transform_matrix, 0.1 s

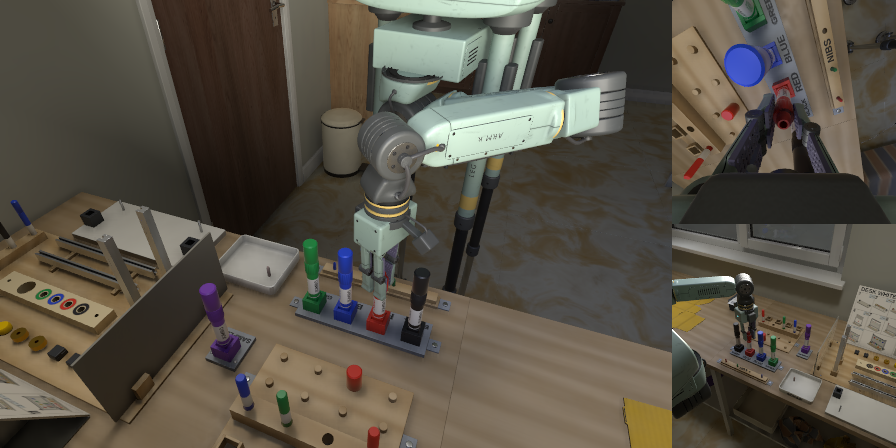R 602 148 870, 0 0 -100, -98 19 0, 23. Base. Camera 1020 357 1355, -64 -46 -62, -57 82 -2
matrix: -0.188 -0.982 -0.003 0.602 -0.982 0.188 0.001 0.148 0.000 0.003 -1.000 0.870; gripper: 0.023
base: 0.000 0.000 0.000

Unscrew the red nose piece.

matrix: 0.287 -0.958 -0.003 0.603 -0.958 -0.287 -0.001 0.148 0.000 0.003 -1.000 0.870; gripper: 0.033
